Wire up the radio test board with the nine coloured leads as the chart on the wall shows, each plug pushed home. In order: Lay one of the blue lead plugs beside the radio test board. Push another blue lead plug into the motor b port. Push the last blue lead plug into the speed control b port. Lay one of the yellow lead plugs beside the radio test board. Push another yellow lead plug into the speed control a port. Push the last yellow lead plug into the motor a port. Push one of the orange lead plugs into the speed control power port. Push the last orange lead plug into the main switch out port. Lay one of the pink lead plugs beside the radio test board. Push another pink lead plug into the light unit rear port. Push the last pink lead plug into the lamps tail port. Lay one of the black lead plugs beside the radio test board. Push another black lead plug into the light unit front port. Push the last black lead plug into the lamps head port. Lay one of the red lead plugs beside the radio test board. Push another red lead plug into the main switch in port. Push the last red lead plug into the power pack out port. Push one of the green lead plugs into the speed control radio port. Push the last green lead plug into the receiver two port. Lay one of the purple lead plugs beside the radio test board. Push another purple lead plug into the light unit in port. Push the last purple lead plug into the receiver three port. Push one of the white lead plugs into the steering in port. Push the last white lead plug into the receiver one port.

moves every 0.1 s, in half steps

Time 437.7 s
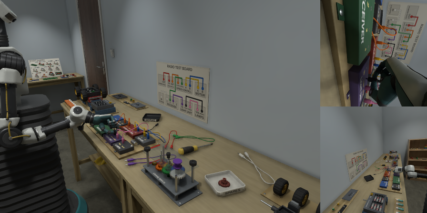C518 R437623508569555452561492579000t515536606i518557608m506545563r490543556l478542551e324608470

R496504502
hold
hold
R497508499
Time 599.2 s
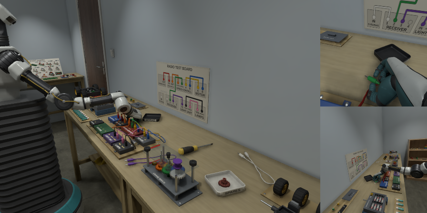C518 R450637585475586545587500549008t517530606i518563608m506543574r490540566l479539559e363586534

hold
hold
R498500501t500505500i500495500
R498504501
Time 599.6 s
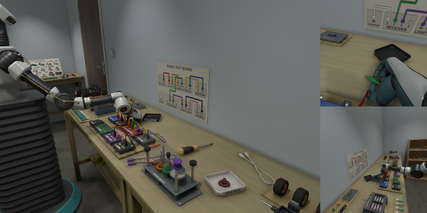C518 R450637585475586545587500549007t518531606i518562608m506543574r490540566l479539559e363586534

Ri501495500
Rt500501500i501495500
Rt500503498i501495497m500500499r500500499
Rt501514493i503486492m500500497r500500497l500500498
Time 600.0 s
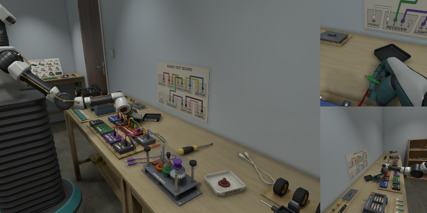C518 R450638585475586545587500549003t518533606i519558608m506543574r490540566l479539559e364585535

Rt502523487i504479485m500500497
Rt502524485i505478484m500500497r500500497l501500497
Rt502524486m500500497r500500497
Rm500500497r500500497l501501498
